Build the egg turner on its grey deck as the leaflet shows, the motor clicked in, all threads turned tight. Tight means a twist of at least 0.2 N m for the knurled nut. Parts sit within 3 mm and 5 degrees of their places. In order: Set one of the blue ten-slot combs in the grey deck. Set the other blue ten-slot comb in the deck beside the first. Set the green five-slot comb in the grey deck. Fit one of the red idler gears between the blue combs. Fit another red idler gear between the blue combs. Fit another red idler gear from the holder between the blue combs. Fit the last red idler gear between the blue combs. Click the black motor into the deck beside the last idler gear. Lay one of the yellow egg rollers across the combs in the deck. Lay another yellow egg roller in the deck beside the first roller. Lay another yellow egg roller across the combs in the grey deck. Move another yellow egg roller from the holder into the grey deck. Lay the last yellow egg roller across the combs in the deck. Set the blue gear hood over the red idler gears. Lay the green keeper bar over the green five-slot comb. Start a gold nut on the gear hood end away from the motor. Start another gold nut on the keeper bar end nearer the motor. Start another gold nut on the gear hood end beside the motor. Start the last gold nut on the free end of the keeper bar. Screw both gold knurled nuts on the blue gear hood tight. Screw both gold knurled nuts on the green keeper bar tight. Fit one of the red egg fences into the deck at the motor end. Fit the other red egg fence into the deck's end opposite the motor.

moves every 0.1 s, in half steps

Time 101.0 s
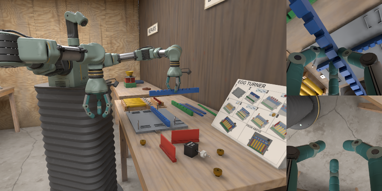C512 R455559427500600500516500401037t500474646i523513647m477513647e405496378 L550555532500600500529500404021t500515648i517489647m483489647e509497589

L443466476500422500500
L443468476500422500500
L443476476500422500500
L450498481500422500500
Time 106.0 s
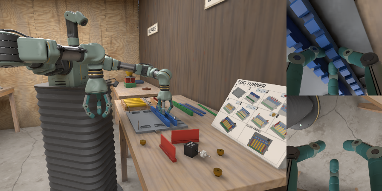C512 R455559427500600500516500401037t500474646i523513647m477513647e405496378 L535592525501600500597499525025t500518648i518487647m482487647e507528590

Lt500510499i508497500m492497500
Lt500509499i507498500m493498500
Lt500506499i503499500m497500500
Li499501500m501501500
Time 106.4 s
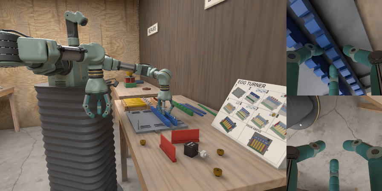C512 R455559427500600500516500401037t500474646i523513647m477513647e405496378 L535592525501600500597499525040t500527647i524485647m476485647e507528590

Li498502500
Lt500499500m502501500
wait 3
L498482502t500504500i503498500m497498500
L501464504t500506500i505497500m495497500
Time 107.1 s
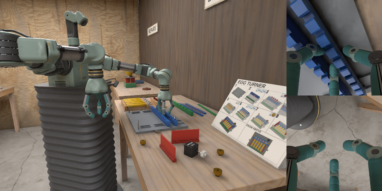C512 R455559427500600500516500401037t500474646i523513647m477513647e405496378 L535592525501600500597499525037t500526647i523487647m477486647e507528590

L509448519
L523446538
L543456567
L559472589
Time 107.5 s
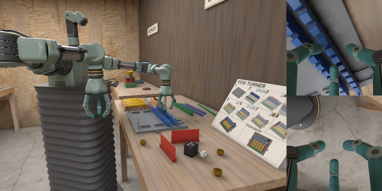C512 R455559427500600500516500401037t500474646i523513647m477513647e405496378 L538584530501600500597499525047t500532647i527484647m473484647e507523593

L569486603
L572494609
L573496611
L573496611500500500500
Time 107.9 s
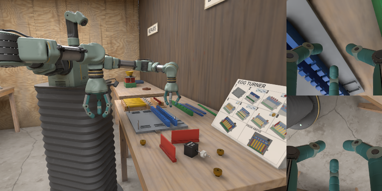C512 R455559427500600500516500401037t500474646i523513647m477513647e405496378 L550582547500600500597499525047t500532647i527484647m473484647e505520601

L575496610
L575496610
L572498609500500500500
L569504603
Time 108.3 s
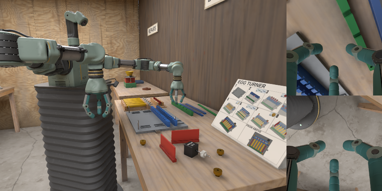C512 R455559427500600500516500401037t500474646i523513647m477513647e405496378 L563582564500600500597500525047t500532647i527484647m473484647e505518604

L554518586
L540530562
L521528535
L509516517
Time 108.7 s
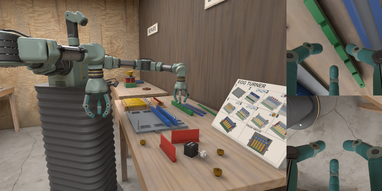C512 R455559427500600499516499401037t500474646i523513647m477513647e405496378 L571586576500600500597500524047t500532647i527484647m473484647e505519601

hold
hold
hold
L498512498
L498524498
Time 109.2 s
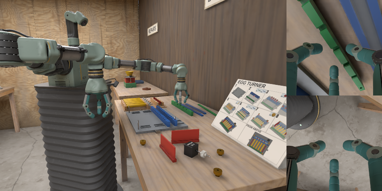C512 R455559427500600500516500401037t500474646i523513647m477513647e405496378 L571587577500600500597500525047t500532647i527484647m473484647e505519601

L498538498
L498540500
L498536500
L498528500
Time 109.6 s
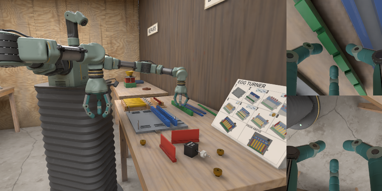C512 R455559427500600500516500401037t500474646i523513647m477513647e405496378 L571593576500600500597500525047t500532647i527484647m473484647e505523600

L498516500
hold
hold
hold
hold
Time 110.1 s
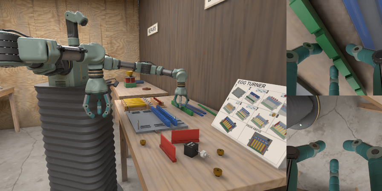C512 R455559427500600499516500401037t500474646i523513647m477513647e405496378 L571595576500600500597500525047t500532647i527484647m473484647e505524599

Lt500491502i492505500m508505500
hold
Lt500489501i492505500m508505500
Lt500488498i494504499m506504499
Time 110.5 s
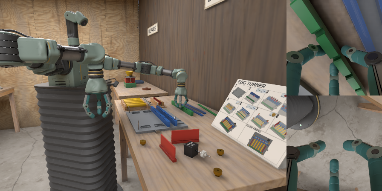C512 R455559427500600500516500401037t500474646i523513647m477513647e405496378 L571595576500600500597500525029t500522648i520488647m480488647e505524599

Li495503499
Lt500493499
Lt500491497i496503499m503503499
Lt500487496i495505499m505504499
Lt500485494i494506498m506506498
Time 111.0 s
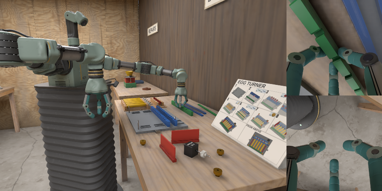C512 R455559427500600500516500401037t500474646i523513647m477513647e405496378 L571595576500600500597500525022t500515648i517488647m482488647e505524599

Lt500484493i493509498m507509498
Lt500483491i492511496m507511496
Lt500483490i492514495m508514495
hold
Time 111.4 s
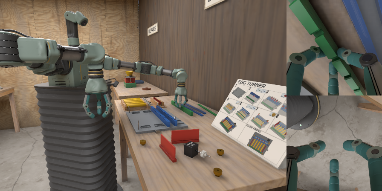C512 R455559427500600500516500401037t500474646i523513647m477513647e405496378 L571595576500600500597500525021t500515647i517488648m483488648e505524599

hold
L498490500
L498480498
L497468492
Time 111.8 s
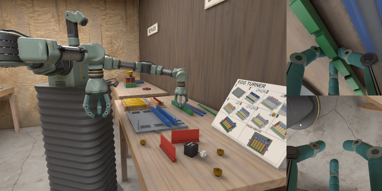C512 R455559427500600499516500401037t500474646i523513647m477513647e405496378 L571594576500600500597500525021t500515647i517489648m483489648e505524599

L491458485
L484452466
L477450449
L467454431
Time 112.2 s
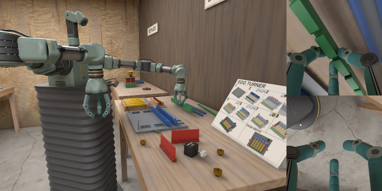C512 R455559427500600499516499401037t500474646i523513647m477513647e405496378 L569587571500600500597500525021t500515647i517489648m483489648e505520601

L462458426
L469470443
hold
L492492489
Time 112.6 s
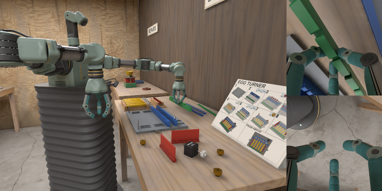C512 R455559427500600500516500401037t500474646i523513647m477513647e405496378 L565583562500600500597500525021t500515647i517489648m483489648e506518601

hold
hold
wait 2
L483490475
L464482448
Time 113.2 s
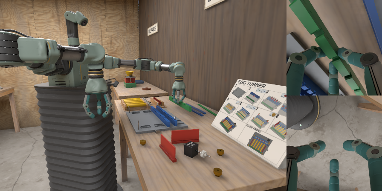C512 R455559427500600499516499401037t500474646i523513647m477513647e405496378 L564582560500600500597500525021t500515647i517489648m483489648e506518601

L443472421e506498489
L426468408e504500489
L412468408
L401468412
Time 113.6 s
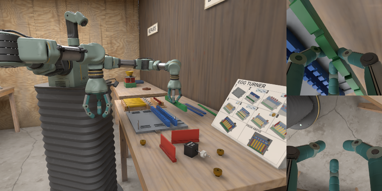C512 R455559427500600500516500401037t500474646i523513647m477513647e405496378 L552578546500600500597499525021t500515647i517489648m483489648e506517600

L393470424
L386470431
L379472438
L376474445
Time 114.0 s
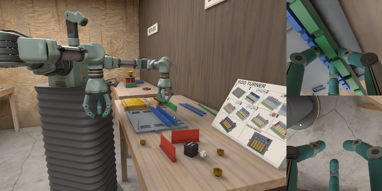C512 R455559427500600500516500401037t500474646i523513647m477513647e405496378 L534573534501600500597499525021t500515647i517489648m483489648e506517599

L373476450
L374478454
L372480454
L372482454500500502500
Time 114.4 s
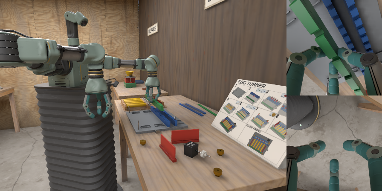C512 R455559427500600500516500401037t500474646i523513647m477513647e405496378 L514570527501600500597499525021t500515647i517489648m483489648e507517597

L373486450
L375492447
L380502442
L388514443
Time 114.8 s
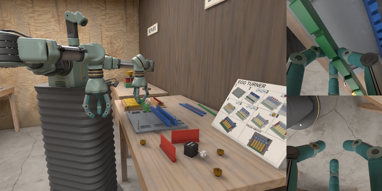C512 R455559427500600500516500401037t500474646i523513647m477513647e405496378 L494569518500600501597499525021t500515647i517489648m483489648e509520587

L412532453
L437544467
L466538482
hold
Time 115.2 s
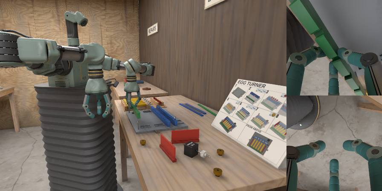C512 R455559427500600500516500401037t500474646i523513647m477513647e405496378 L484575512500600501597500525021t500515647i517489648m483489648e510526576

hold
hold
hold
L500502502497500505500
L501506504496500509500
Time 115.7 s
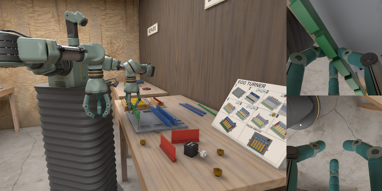C512 R455559427500600500516500401037t500474646i523513647m477513647e405496378 L484576512499600500597500525021t500515647i517489648m483489648e509527576

L501508504496500511500
L501506504
L500502502499500504500
hold
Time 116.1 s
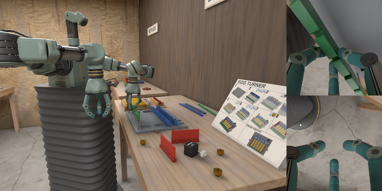C512 R455559427500600500516500401037t500474646i523513647m477513647e405496378 L484578512495600499597506525021t500515647i517489648m483489648e509529579

hold
hold
L498498502
L498498502502500502500
L498500502
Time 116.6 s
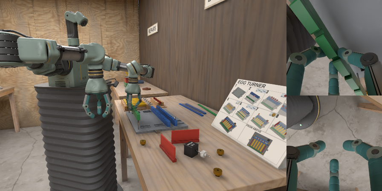C512 R455559427500600500516500401037t500474646i523513647m477513647e405496378 L484578512494600499597506525021t500515647i517489648m483489648e509529579

L498504502
L498506502
L498508502
L498508502
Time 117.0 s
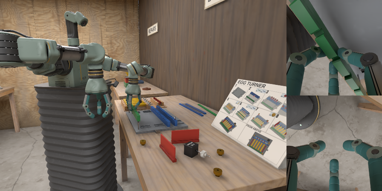C512 R455559427500600500516500401037t500474646i523513647m477513647e405496378 L484579512493600499597507525021t500515647i517489648m483489648e508530579

L498508502
hold
hold
hold
hold
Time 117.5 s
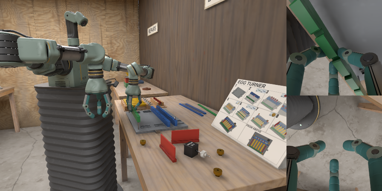C512 R455559427500600500516500401037t500474646i523513647m477513647e405496378 L484580512493600499597507525021t500515647i517489648m483489648e508531579

L498514500
L498528500
L498540502
L498542502
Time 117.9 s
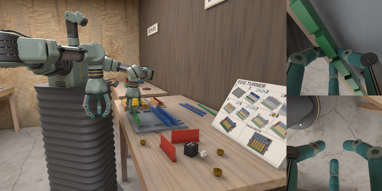C512 R455559427500600500516500401037t500474646i523513647m477513647e405496378 L484584512493600500597507525021t500515647i517489648m483489648e508533579

L498542502
L498542502
L498532500
L498520500t500497499i500503498m500503498
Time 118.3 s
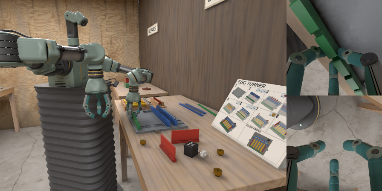C512 R455559427500600500516500401037t500474646i523513647m477513647e405496378 L484591512493600500597507525021t500515647i517489648m483489648e506537580

Lt500496498i502504497m500504497
L498502502t500494498i503504498m498505498
Lt500491496i502506497m500507497
Lt500489495i500508497m501509497
Lt500487494i498510498m502511497
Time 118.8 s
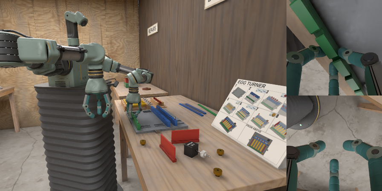C512 R455559427500600500516500401037t500474646i523513647m477513647e405496378 L484592512493600500597506525022t500516647i518489646m482489646e506538580

hold
Lt500499500i499501501m501501501
Lt500501500i500500499m500499500
Lt500501500i502499499m499499500
Lt500502499i503499499m497499499
Lt500503500i505498500m496499500
Lt500510499i507497500m493498499
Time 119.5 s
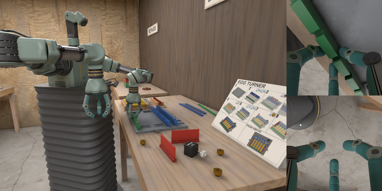C512 R455559427500600500516500401037t500474646i523513647m477513647e405496378 L484592513493600500597507525030t500520647i521486646m480487646e506538580

Lt500508499m495498500
Lt500505499i502500500m497499500
L498500500i499502501m501501501
Li497502501
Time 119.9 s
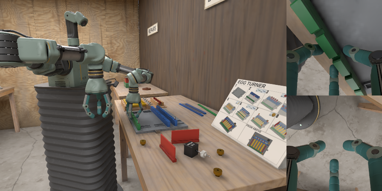C512 R455559427500600500516500401037t500474646i523513647m477513647e405496378 L484592512493600500597507525039t500526647i524486646m476486647e506538580

hold
Lm501501500
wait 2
L498478502t500499500
L501460508
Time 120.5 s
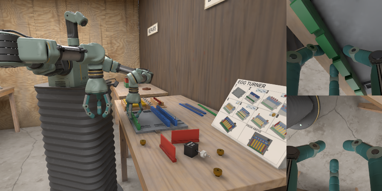C512 R455559427500600500516500401037t500474646i523513647m477513647e405496378 L484591512493600500597507525036t500526647i522487647m477487647e506538580

L510446533
L520448565e498468567
L530460600500498498500
L538472623
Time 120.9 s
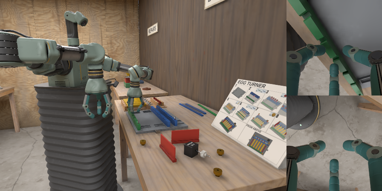C512 R455559426500600500516500401037t500474646i523513647m477513647e405496378 L487583520494600499597506525036t500525646i522487647m477487647e506533588

L541484637500500498500
L544490640
L544492640
L544494640502500498500
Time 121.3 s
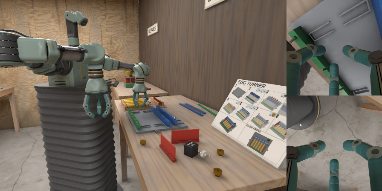C512 R455559427500600500516500401037t500474646i523513647m477513647e405496378 L494581542495600499597506525036t500525646i522487647m477487647e499527613

L544494640
L544494640501500496500
L544494640
L544494640
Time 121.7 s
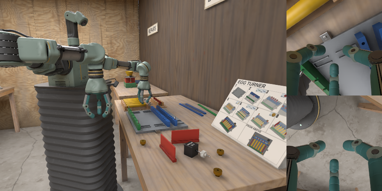C512 R455559427500600500516500401037t500474646i523513647m477513647e405496378 L502581565496600499597504525036t500525646i522487647m477487647e486521633

L544494640502500498500
L544494640
L543494639
L544494640502500498500
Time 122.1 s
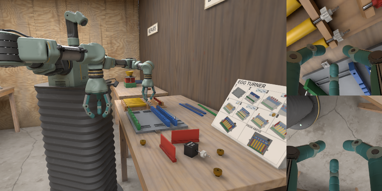C512 R455559427500600500516500401037t500474646i523513647m477513647e405496378 L509580587497600499597503525036t500525646i522487647m477487647e472516646

L544494640
L544494640501500496500
L544494640
L544494640
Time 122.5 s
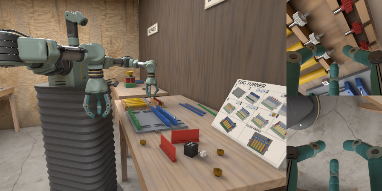C512 R455559427500600500516500401037t500474646i523513647m477513647e405496378 L517579610498600500597502525036t500525646i522487647m477487647e462513652

L543498639
L541504635502500498500
L535518614
L526526589
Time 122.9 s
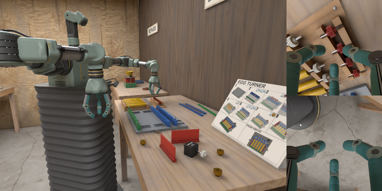C512 R455559427500600499516499401037t500474646i523513647m477513647e405496378 L524580632499600500597501525036t500525646i522487647m477487647e459512654

L514524554502500498500
hold
hold
hold
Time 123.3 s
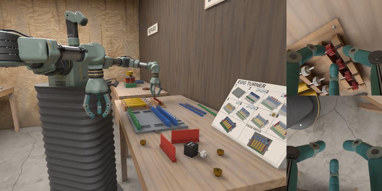C512 R455559427500600499516499401037t500474646i523513647m477513647e405496378 L526583639499600500597501525036t500525646i522487647m477487647e459512654

hold
hold
hold
L500498498
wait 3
L500510498
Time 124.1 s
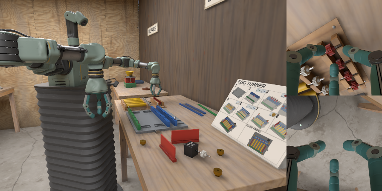C512 R455559427500600499516499401037t500474646i523513647m477513647e405496378 L527583638500600500597500525036t500525646i522487647m477487647e459512654

L501524496498500498500
L501536496
L500540498
L498536498
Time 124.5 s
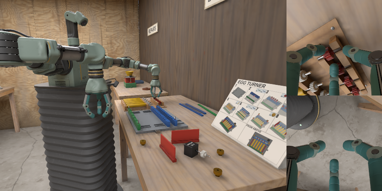C512 R455559427500600499516499401037t500474646i523513647m477513647e405496378 L527589638500600499597500525036t500525646i522487647m477487647e460514653

L498528500
L498516498
hold
hold
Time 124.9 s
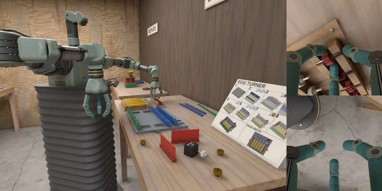C512 R455559427500600499516499401037t500474646i523513647m477513647e405496378 L527592638500600499597500525036t500525646i522487647m477487647e461514653

hold
Li494504500m506504500
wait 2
L498498500i495503499
Li493504498m502501499
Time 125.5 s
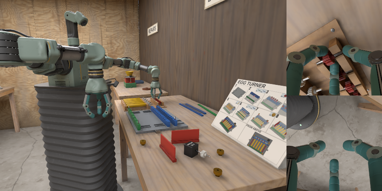C512 R455559427500600499516499401037t500474646i523513647m477513647e405496378 L527592638500600499597500525029t500525647i519490647m482490647e461514653

Li492504497m503501499
Li490504496m505501498
Li489504495m506500497
Li489504494m507500497
Li488504494m508500497
hold
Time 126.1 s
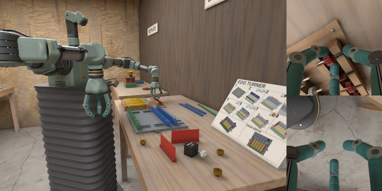C512 R455559427500600499516499401037t500474646i523513647m477513647e405496378 L527592638500600499597500525027t500525647i517491646m482491646e460514653

hold
L500486498
L500474498
L501458492
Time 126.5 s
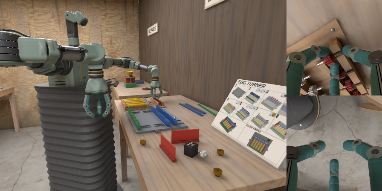C512 R455559427500600499516499401037t500474646i523513647m477513647e405496378 L527590638500600499597500525027t500525647i517491646m482490647e460514653

L502448477
L505444448i500499501m502500500
L509446417i501496502m504501499
L512454388i502495503m507502499
